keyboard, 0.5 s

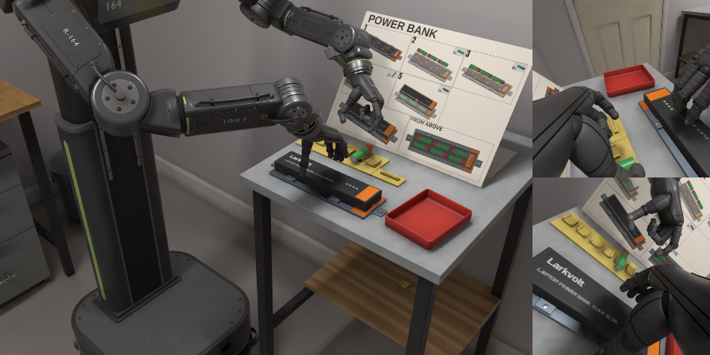R 94 630 996, -1 100 0, 73 0 68, 78, tips 12 -6 105, 18 84 105, 3 85 105, -10 85 102, -24 84 88. L 186 608 1107, -35 85 -39, -74 0 67, 40, tips 13 -4 97, 13 -75 98, 5 -36 63, -8 -34 56, -18 -32 50. Base. Camera 708, -1 56 83, 100 2 0

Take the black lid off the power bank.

R> d12 f8 w11 q3 x1
